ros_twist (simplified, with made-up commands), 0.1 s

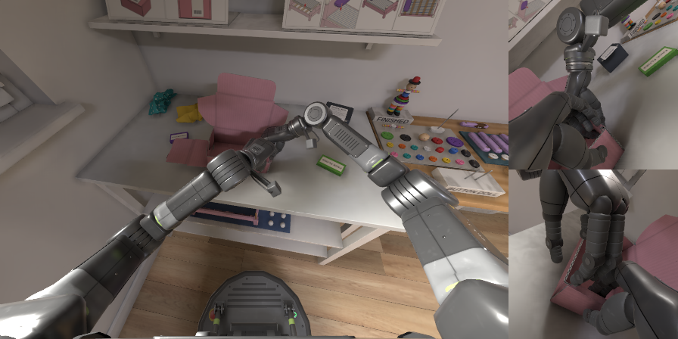R 558 -49 42, 1 19 -98, 12 97 19, 4, tips 13 35 124, 23 54 124, 6 56 125, -10 43 53, -22 42 51. L 491 -39 85, 37 -12 -92, -76 53 -38, 30, tips 15 -24 124, 24 -69 125, 6 -69 125, -10 -40 66, -21 -39 60. Base. Head 0 46. Camera 126 -1 515, 61 0 -79, 0 -100 0

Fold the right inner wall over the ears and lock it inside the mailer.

right_twist: {linear: {x: 0.001, y: 0.008, z: 0.027}, angular: {x: -0.09, y: -0.08, z: 0.25}}
right_gripper: {position: 0.000}
right_thumb: {thumb_x: -0.005, thumb_y: -0.024, thumb_z: 0.010}
right_index: {index_x: 0.002, index_y: 0.012, index_z: 0.001}
right_middle: {middle_x: 0.001, middle_y: 0.011, middle_z: 0.005}
right_ring: {ring_x: 0.000, ring_y: 0.000, ring_z: 0.000}
right_little: {little_x: 0.000, little_y: 0.000, little_z: 0.000}
left_twist: {linear: {x: 0.006, y: -0.004, z: -0.001}, angular: {x: -0.02, y: 0.02, z: 0.24}}
left_gripper: {position: 0.030}
left_thumb: {thumb_x: 0.000, thumb_y: 0.000, thumb_z: 0.000}
left_index: {index_x: 0.000, index_y: 0.000, index_z: 0.000}
left_middle: {middle_x: 0.000, middle_y: 0.000, middle_z: 0.000}
left_ring: {ring_x: 0.000, ring_y: 0.000, ring_z: 0.000}
left_little: {little_x: 0.000, little_y: 0.000, little_z: 0.000}
cmd_vel: {linear: {x: 0.000, y: 0.000}, angular: {z: 0.00}}
head: {pan: 0.00, tilt: 0.00}
